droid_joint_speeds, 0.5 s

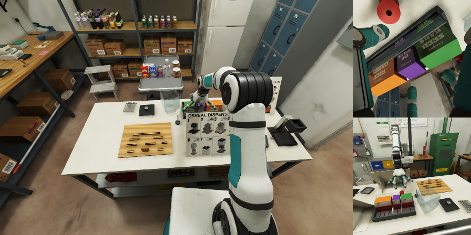R joints -7 39 87 1 39 -1, 724 86 177, 26 4 -97, 96 13 26, 109, tips 0 -62 147, 111 -36 130, 36 51 147, -37 51 147, -112 -36 129. Torso joints 771. Base. Camera 21 192 854, 65 4 -76, 7 -100 0

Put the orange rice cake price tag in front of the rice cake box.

[-0.35, 0.04, -0.29, -0.13, 0.29, 0.43, 0.31, 0.000, 0.000, 0.000, 0.000, 0.000, 0.000, 0.000, 0.000, 0.000, 0.000, 0.000, 0.000, 0.000, 0.000, 0.000, 0.000, 0.000, 0.000, 0.000]
